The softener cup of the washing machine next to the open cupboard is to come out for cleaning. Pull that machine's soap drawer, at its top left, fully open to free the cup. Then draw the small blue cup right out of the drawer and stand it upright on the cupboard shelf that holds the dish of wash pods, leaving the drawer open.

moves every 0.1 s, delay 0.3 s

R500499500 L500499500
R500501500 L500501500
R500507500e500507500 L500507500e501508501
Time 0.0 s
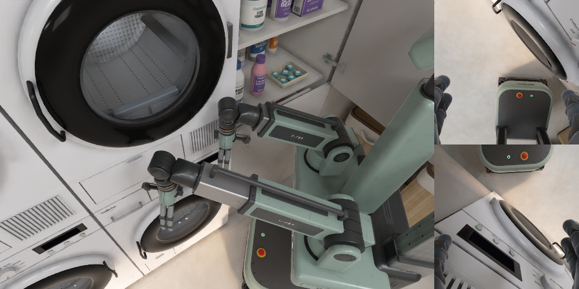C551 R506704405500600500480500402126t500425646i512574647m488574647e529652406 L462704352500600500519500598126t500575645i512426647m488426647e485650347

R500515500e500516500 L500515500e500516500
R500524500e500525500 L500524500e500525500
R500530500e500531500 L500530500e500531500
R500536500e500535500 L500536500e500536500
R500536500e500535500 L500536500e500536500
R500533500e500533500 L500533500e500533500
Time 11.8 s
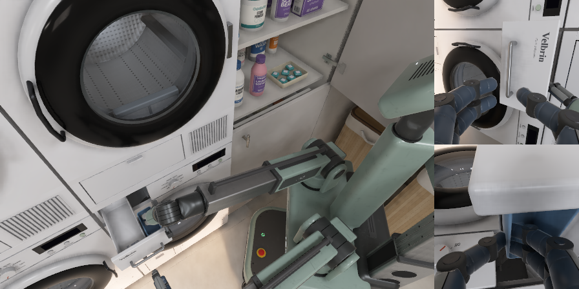C551 R441721355462584538420491440000t500493645i512507646m488507646e485678344 L452724302450547573474412539023t500520646i512481646m488481647e503699271

hold
hold
hold
hold
R508491507500498500500
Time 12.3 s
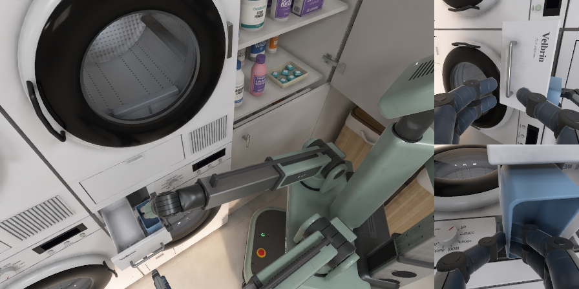C551 R442711356462584538420491440000t500493645i512507646m488507646e486668344 L452724302450547573474412539023t500520646i512481646m488481647e503699271

R516483514499496500500
R522475522498491500500
R525472527498487499500
R525472530497482499500
R524473531497479499500
R524475531497477500500
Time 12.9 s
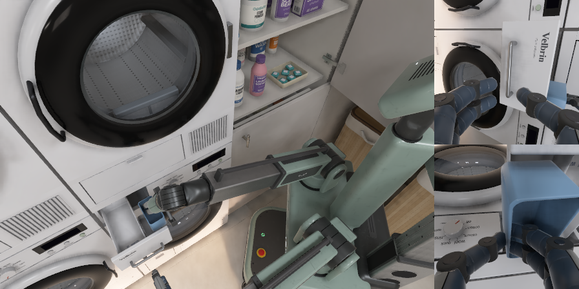C551 R446707359461585536423491437000t500493645i512507646m488507646e490664348 L452724302450547573474412539023t500520646i512481646m488481647e503699271

R525477530497476500500
R527479530496476500500
R528481529496476501500
R531484527496477501500
R533486525496477502500
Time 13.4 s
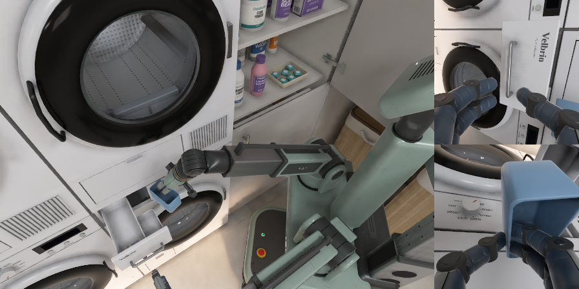C551 R455697371453586520443488418000t500493645i512507646m488507646e504656367 L452724302450547573474412539023t500520646i512481646m488481647e503699271

R536488523495478502500
R537488522494479503500
R539488520494479504500
R541488518493479505500
R542487515491479506500
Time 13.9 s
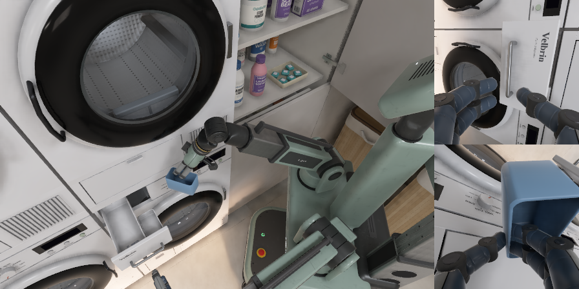C551 R467690381449586499473482405000t500493645i512507646m488507646e518652387 L452724302450547573474412539023t500520646i512481646m488481647e503699271

R542485513490479506500
R541483510489479507500
R539481509488480507500
R536479507487480507500
R533478506486481506500
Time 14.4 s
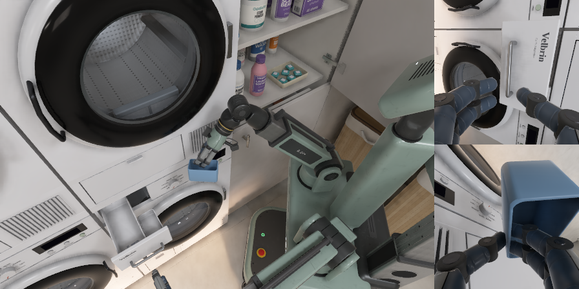C551 R484685387447581474503471404000t500493645i512507646m488507646e535653405 L452724302450547573474412539023t500520646i512481646m488481647e503699271

R531477506486482506500
R529476507485484506500
R528476509485485506500
R527475512485486506500
R526475515486488506500
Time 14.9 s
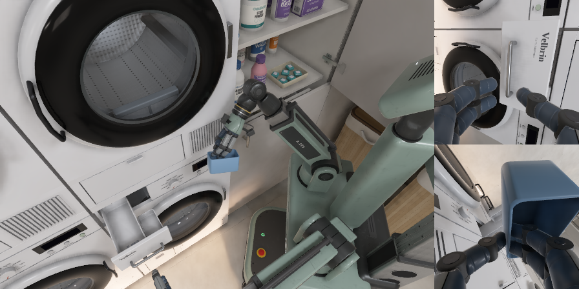C551 R498677390450569447531457415000t500493645i512507646m488507646e545653420 L452724302450547573474412539023t500520646i512481646m488481647e503699271

R525475518486490506500
R523476522487492506500
R521477525488494506500
R519479528490497506500
R518480530491500506500
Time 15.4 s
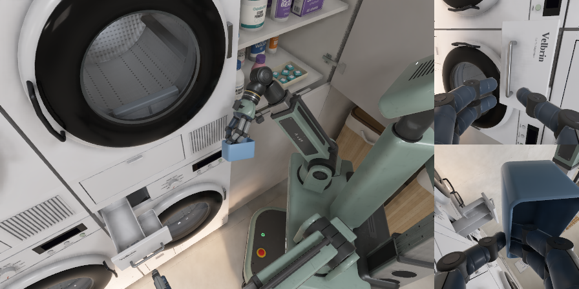C551 R509667394457552426549445433000t500493645i512507646m488507646e551654433 L452724302450547573474412539023t500520646i512481646m488481647e503699271

R517482533492502507500
R516483534493504507500
R516485536494506507500
R515485536496507507500
R515486537497508507500
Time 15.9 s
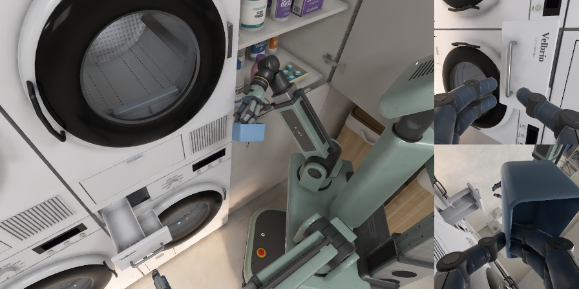C551 R517658405456537418556440443000t500493645i512507646m488507646e558654445 L452724302450547573474412539023t500520646i512481646m488481647e503699271

R515487538498509507500
R515489539498510507500
R515490540499511507500
R516491540500512507500
R516491541501513507500
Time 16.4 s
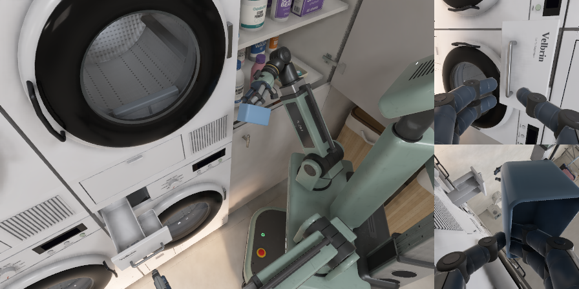C551 R523652420445527421557442441000t500493645i512507646m488507646e567654455 L452724302450547573474412539023t500520646i512481646m488481647e503699271

R518493541502514507500
R519494541503515506500
R520496541504516505500
R521497541504516504500
R523499541505517503500
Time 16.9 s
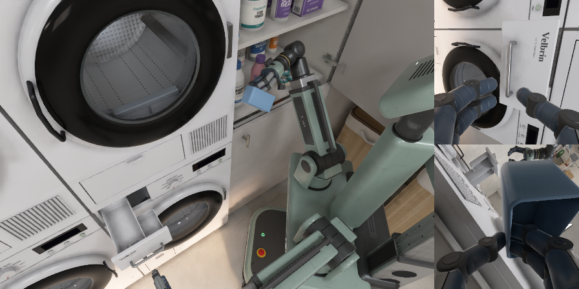C551 R529649437430521432551448432000t500493645i512507646m488507646e579654463 L452724302450547573474412539023t500520646i512481646m488481647e503699271

R525501542506518502500
R527503542506519500500
R528506542507519499500
R531509543507520498500
R533512544507521496500
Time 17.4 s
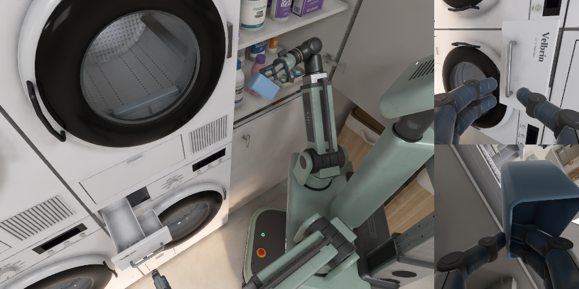C551 R537648454415520451537455419000t500493645i512507646m488507646e592654467 L452724302450547573474412539023t500520646i512481646m488481647e503699271

R537515545506522494500
R539519546506522492500
R541524546505522490500
R541527544504522488500
R540530542502522486500
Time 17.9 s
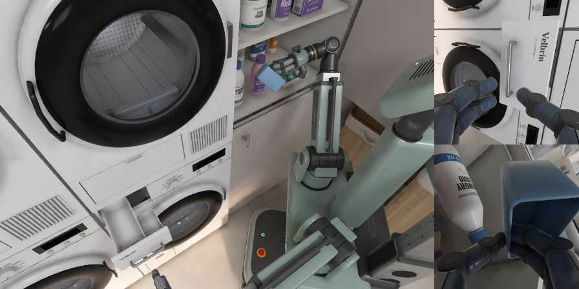C551 R550652472406526478511463408000t500493645i512507646m488507646e606654468 L452724302450547573474412539023t500520646i512481646m488481647e503699271

R537531539501521484500
R532532536500520483500
R527530532499519483500
R519528528498518483500
R513524524497518483500
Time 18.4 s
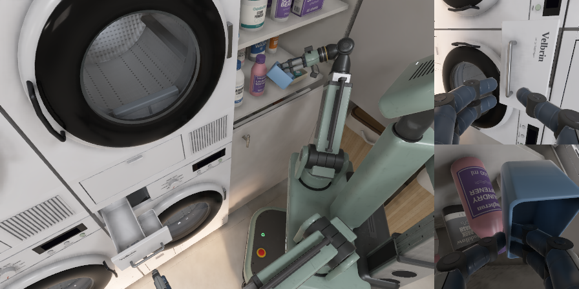C551 R566663491409541508478469408000t500493645i512507646m488507646e617655469 L452724302450547573474412539023t500520646i512481646m488481647e503699271

R506518518497515485500
R502512512498512488500
R500507507
hold
R499501501500501498500
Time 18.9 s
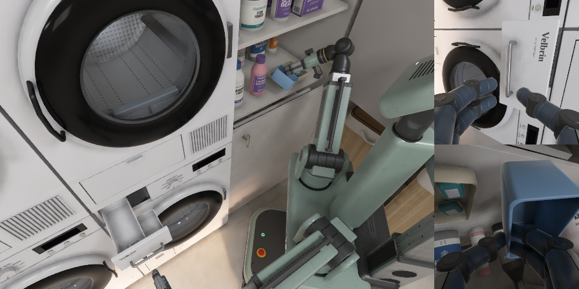C551 R574675503426561527449475418000t500493645i512507646m488507646e616655469 L452724302450547573474412539023t500520646i512481646m488481647e503699271

hold
R499499500
hold
R499500502499501498500
R497502505498503494500t500518490m500484492
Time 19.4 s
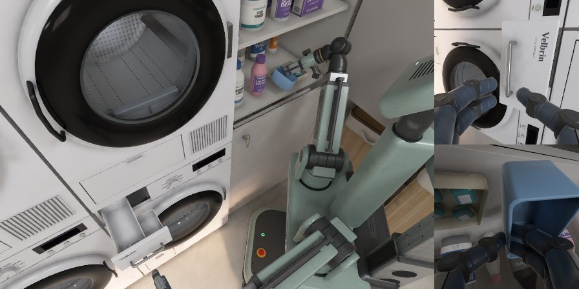C551 R574677505432566531443478421000t500493645i512507646m488507646e613654468 L452724302450547573474412539023t500520646i512481646m488481647e503699271

R495504510497506490500
R492505517496509487500
R490505519496512486500
R487506518496513487500
R485509512496513488500
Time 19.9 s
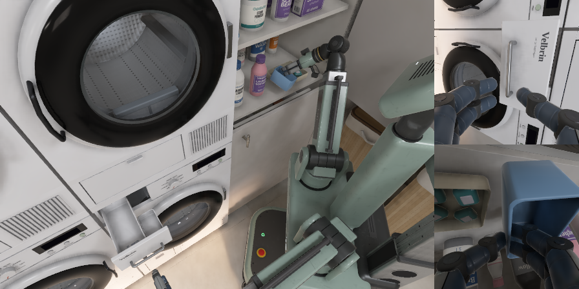C551 R573678506436570532440480423000t500493645i512507646m488507646e610653469 L452724302450547573474412539023t500520646i512481646m488481647e503699271

R483515508496513490500
R484521505496510492500
R487525504497507495500
R492525503
R496521502
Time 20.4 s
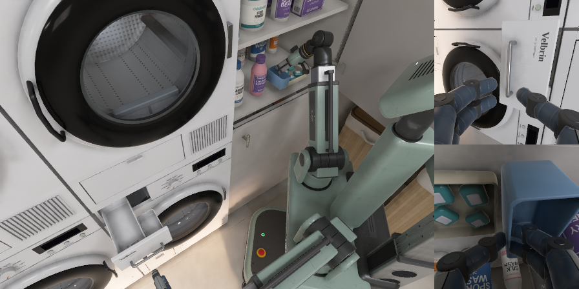C551 R569681512455582537425488435000t500493645i512507646m488507646e598649473 L452724302450547573474412539023t500520646i512481646m488481647e503699271

R498514500
R499507500500500499500
R500503500
hold
hold
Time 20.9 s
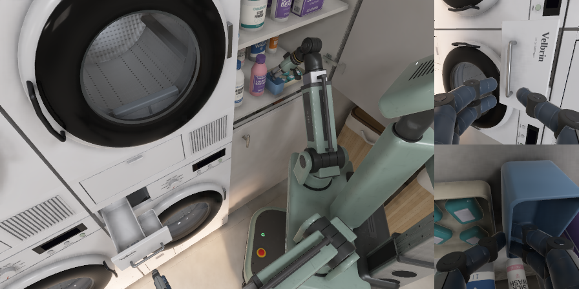C551 R566691513461584537420490440000t500493645i512507646m488507646e593656473 L452724302450547573474412539023t500520646i512481646m488481647e503699271

hold
Rt500513494i500488495m500488495
Rt500505498i500496498m500496498
Rt500499500i500501500m500501500
Rt500497500i500503500m500503500
Rt500495500i500505500m500505500
Rt500492500i500507500m500507500
Rt500494500
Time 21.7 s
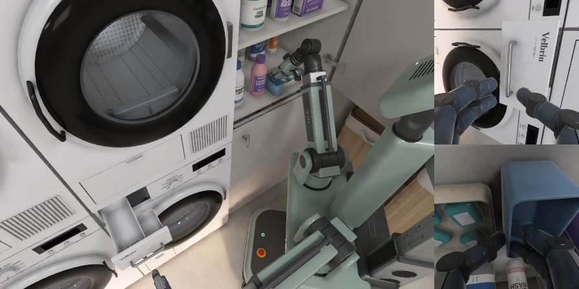C551 R566691513462585537420490440000t500491645i512509646m488509646e592657472 L452724302450547573474412539023t500520646i512481646m488481647e503699271

hold
hold
hold
R500497500
R500489499
R502480498500500501500
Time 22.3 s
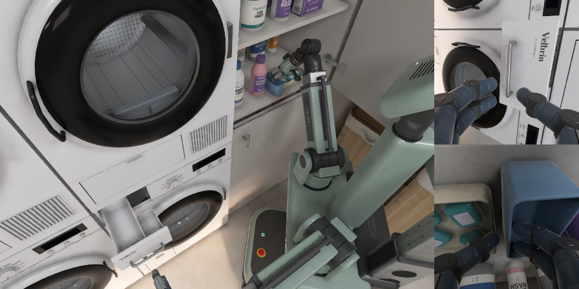C551 R566691513462585537420490440015t500483645i512516646m488516646e592657472 L452724302450547573474412539023t500520646i512481646m488481647e503699271

R505475497502499503500
R510474498504498505500
R514478499506497508500
R518482501507496510500
R520486502508495512500
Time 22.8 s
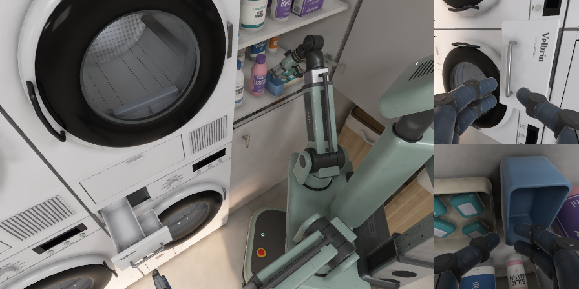C551 R567686513460584538421489440015t500483645i512516646m488516646e593653472 L452724302450547573474412539023t500520646i512481646m488481647e503699271

R521487502508495512500
R521487501508494512500
R522486500507494511500
R523483498506492510500
R525480496505491509500
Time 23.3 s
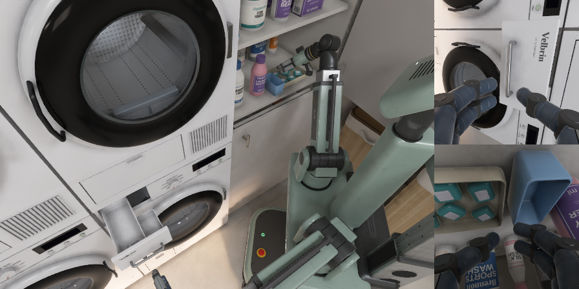C551 R574679513446573543426484434015t500483645i512516646m488516646e604652470 L452724302450547573474412539023t500520646i512481646m488481647e503699271

R527477494504491508500
R528477493504491508500
R525481493504492508500
R521487495503493507500
R514492497502495505500
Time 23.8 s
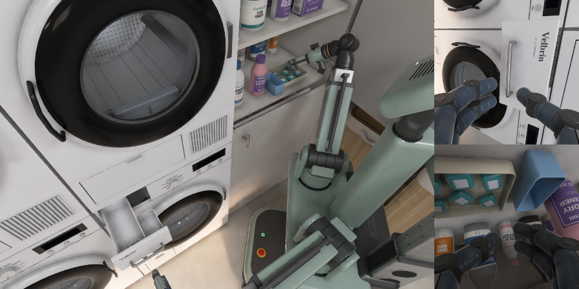C551 R583671512432561541437480425015t500483645i512516646m488516646e618652470 L452724302450547573474412539023t500520646i512481646m488481647e503699271

R507496499
hold
hold
hold
hold
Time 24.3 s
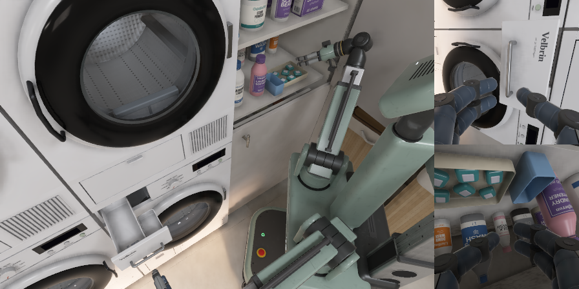C551 R590667510425555537444478420015t500483645i512516646m488516646e629651471 L452724302450547573474412539023t500520646i512481646m488481647e503699271

hold
hold
R498500500
hold
hold
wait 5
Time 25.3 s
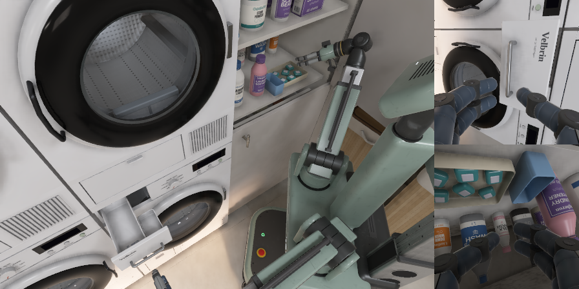C551 R590667510425554537445478420015t500483645i512516646m488516646e629651471 L452724302450547573474412539023t500520646i512481646m488481647e503699271

hold
hold
hold
hold
hold
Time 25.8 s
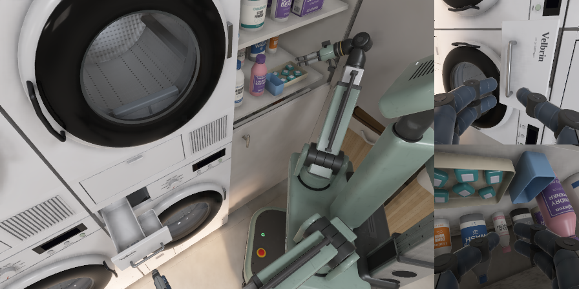C551 R590667510425554537445478420015t500483645i512516646m488516646e629651471 L452724302450547573474412539023t500520646i512481646m488481647e503699271

done
